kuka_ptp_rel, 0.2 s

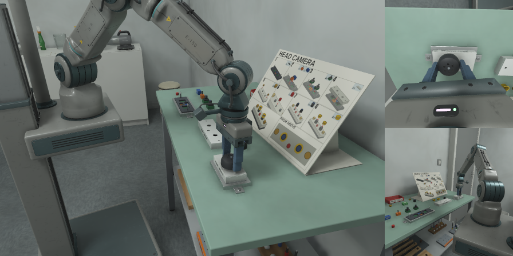R joints 65 46 12 85 -12 50 -43, 379 -496 53, 0 0 -100, 11 99 0, 53. Torso joints 486. Base. Camera 32 -1015 444, 37 82 -43, 91 -42 -2

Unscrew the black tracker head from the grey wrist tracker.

PTP_REL {A1 3.10, A2 0.75, A3 5.14, A4 -0.09, A5 -5.23, A6 0.85, A7 -20.16}
GRIP(43.1)
